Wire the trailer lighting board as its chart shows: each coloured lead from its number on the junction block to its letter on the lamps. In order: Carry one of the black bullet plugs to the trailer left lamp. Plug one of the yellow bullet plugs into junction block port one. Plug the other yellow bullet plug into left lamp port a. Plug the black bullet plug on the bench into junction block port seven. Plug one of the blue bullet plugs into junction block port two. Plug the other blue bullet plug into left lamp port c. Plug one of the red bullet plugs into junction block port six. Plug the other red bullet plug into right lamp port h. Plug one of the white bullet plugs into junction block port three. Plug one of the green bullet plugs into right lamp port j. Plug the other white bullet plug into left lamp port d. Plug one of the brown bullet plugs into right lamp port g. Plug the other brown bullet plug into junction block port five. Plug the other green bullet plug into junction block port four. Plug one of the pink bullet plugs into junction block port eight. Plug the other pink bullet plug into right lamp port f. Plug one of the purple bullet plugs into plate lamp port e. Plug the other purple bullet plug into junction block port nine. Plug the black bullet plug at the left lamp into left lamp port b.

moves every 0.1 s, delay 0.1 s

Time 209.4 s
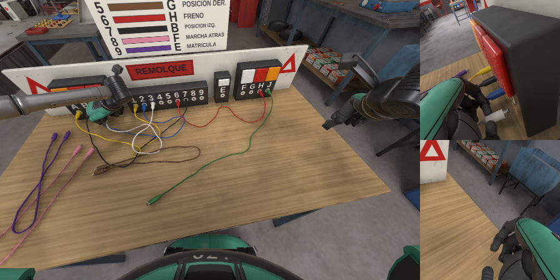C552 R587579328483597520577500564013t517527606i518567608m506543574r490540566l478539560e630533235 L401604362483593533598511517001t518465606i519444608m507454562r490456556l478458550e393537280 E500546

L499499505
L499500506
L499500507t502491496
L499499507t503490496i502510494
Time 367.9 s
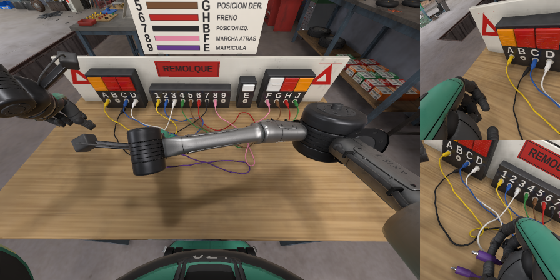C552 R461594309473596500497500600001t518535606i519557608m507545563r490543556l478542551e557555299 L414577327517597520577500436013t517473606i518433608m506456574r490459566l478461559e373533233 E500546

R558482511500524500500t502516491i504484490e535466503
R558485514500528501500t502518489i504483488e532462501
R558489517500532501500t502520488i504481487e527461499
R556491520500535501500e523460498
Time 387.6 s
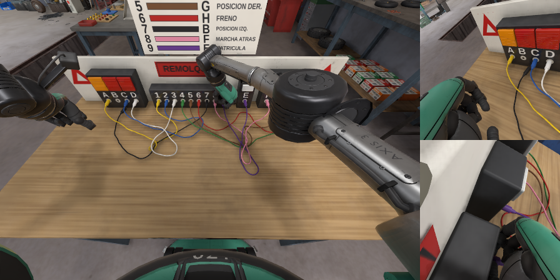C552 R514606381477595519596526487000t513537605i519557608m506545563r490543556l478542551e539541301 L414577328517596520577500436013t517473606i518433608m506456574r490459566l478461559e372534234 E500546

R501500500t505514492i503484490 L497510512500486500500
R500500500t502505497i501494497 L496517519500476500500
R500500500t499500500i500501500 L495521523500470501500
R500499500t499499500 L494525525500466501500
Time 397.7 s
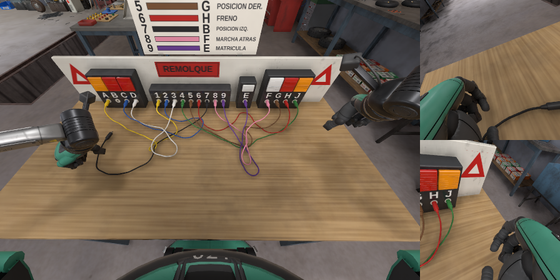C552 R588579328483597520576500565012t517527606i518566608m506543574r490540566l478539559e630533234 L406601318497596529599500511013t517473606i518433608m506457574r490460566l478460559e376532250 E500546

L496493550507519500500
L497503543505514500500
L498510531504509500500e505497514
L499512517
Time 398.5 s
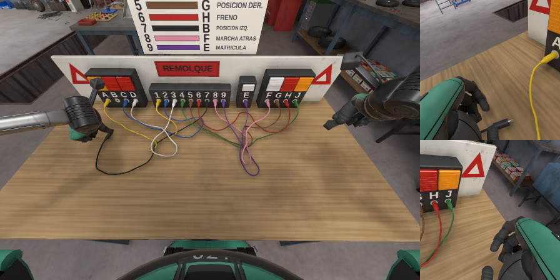C552 R588579328483597520576500565012t517527606i518566608m506543574r490540566l478539559e630533234 L405602340505593537599500487013t517473606i518433608m506457574r490460566l478460559e378530256 E500546

L500502500500501500500
L499513502500504500500
L498525504500507500500
L498527503500506500500
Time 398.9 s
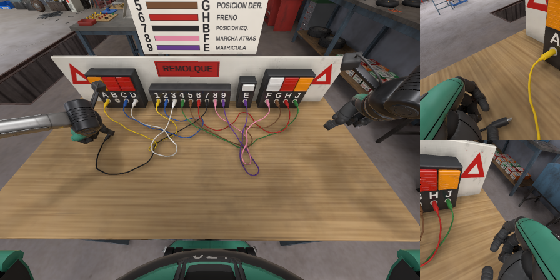C552 R588579328483597520576500564012t517527606i518566608m506543574r490540566l478539559e630533234 L404605340506593537599500484013t517473606i518433608m506457574r490460566l478460559e377530256 E500546

L499520502
L500512501
L501507501
L501504500
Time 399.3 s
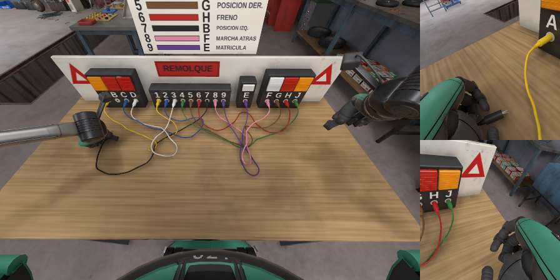C552 R588579328483597520576500564012t517527606i518566608m506543574r490540566l478539559e630533234 L404613341508593537598500480013t517473606i518433608m506457574r490460566l478460559e378532258 E500546

hold
hold
L499501500t500496501i500505500
L498501499
Li500505500
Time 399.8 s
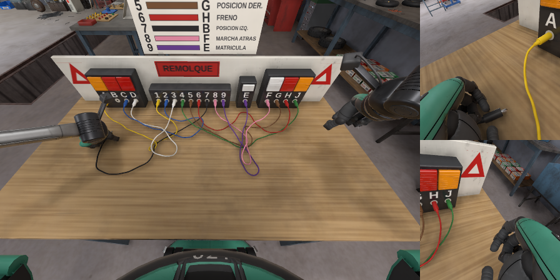C552 R588579328483597520576500564012t517527606i518566608m506543574r490540566l478539559e629533234 L404613341508593537598500480011t518471606i518435608m506457574r490460566l478460559e378532258 E500546

L498501500t500497500i501505500
Li501505500
Li501505500
L499499499t499498500i500505500
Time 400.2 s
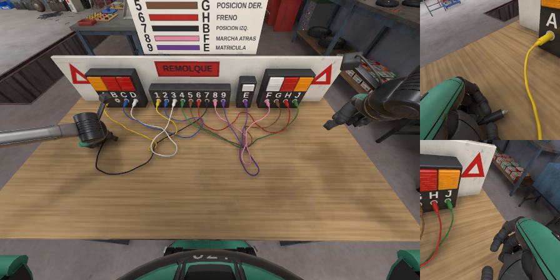C552 R588579328483597520576500565012t517527606i518566608m506543574r490540566l478539559e630533234 L404613341508593537598500480004t518468606i519441608m506457574r490460566l478460559e378532258 E500546

L499496499t499497500i500505500
L500492499t500497499i500503498
L500488499t501489494i502510493m500500498r500500497l501500498
L500483497t502485491i503514490m501500497
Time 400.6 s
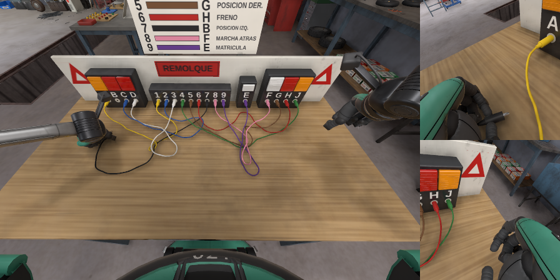C552 R588579328483597520576500565012t517527606i518566608m506543574r490540566l478539559e630533234 L404611341508593537598500480002t517467606i518443608m506457574r490460566l478460559e378532257 E500546

L499479497t501490495i502509494r500500497l501499497
L499477497t501491496i502509496m500500497r500500497
L500479498m500500497r500500497l501500498
L500486499m500500497r500500497l500500498
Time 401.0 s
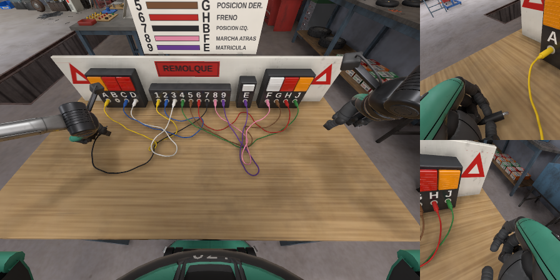C552 R588579328483597520576500565012t517527606i518566608m506543574r490540566l478539559e630533234 L403603340508593537598500480000t517465606i519444607m506457570r490460562l479460556e377531253 E500546

Lm500500497r500500497l500500498
hold
Lt502491495m500500497r500499497l500499498
hold
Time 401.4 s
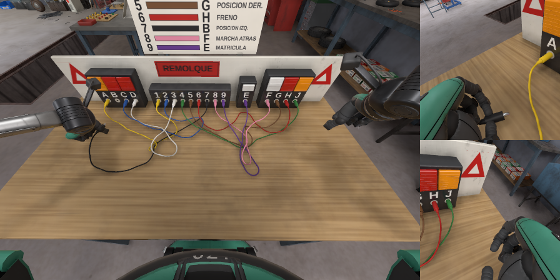C552 R588579328483597520576500564012t517527606i518566608m506543574r490540566l478539559e630533234 L404601340508593537598500480000t517466606i520444608m506457567r490460559l479459553e376531252 E500546

L500494500m500500497l500499498
L500483502500499500500
L499474513499496500500m500499498r500499499
L497471529498491499500e512484529
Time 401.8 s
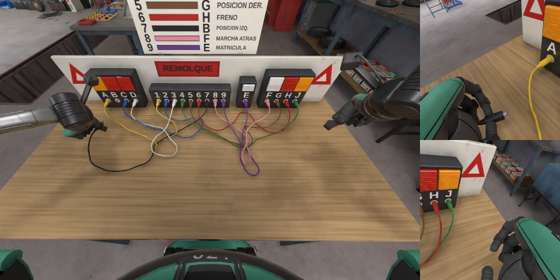C552 R588579328483597520576500564012t517527606i518566608m506543574r490540566l478539559e630533234 L404597340507593537598500481000t518466606i520444608m506457564r490459557l478458552e376530251 E500546

L497481544498488499500
L497498552498487499500m500499499r500499499l500500499
L498515546498490499500t502488494i501511494
L498521535499494499500t502486492i501513492r499499499
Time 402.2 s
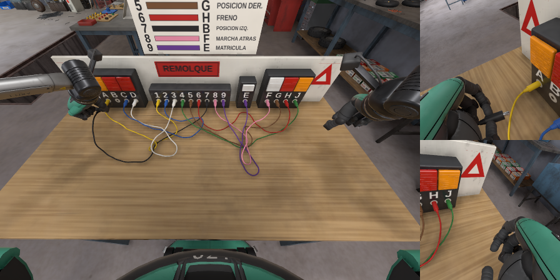C552 R588579328483597520576500564012t517527606i518566608m506543574r490540566l478539559e629533234 L402592357503594535600498496001t518466606i520444608m506455563r490458556l478458551e383525266 E500546

L498519521t502484491i501515490
L498515511t503482489i500517488
L499509505t503480487i502518487r500499500
Lt503484491i502515491
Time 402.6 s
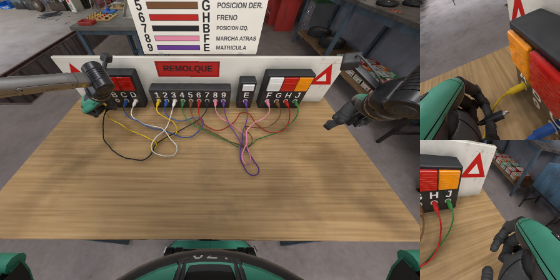C552 R588579328483597520576500565012t517527606i518566608m506543574r490540566l478539559e630533234 L402599365503594534600497500001t518465606i519444607m506455562r489457556l478458551e390527276 E500546

Lt502489494i502511494m500499499r500499499l500499499
L500500500t502491496i501509496
Li501509495
Lm500501501l501500501
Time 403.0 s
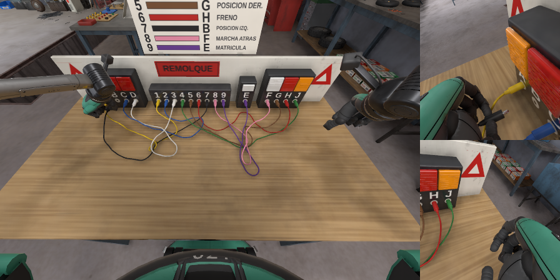C552 R588579328483597520576500565012t517527606i518566608m506543574r490540566l478539559e630533234 L401600366503594534600497500002t519465606i518444608m506454561r490457555l477457550e390528276 E500546

L500501502498500500500
L499504506495500500500
L499506510492500500500
L499508511491500500500
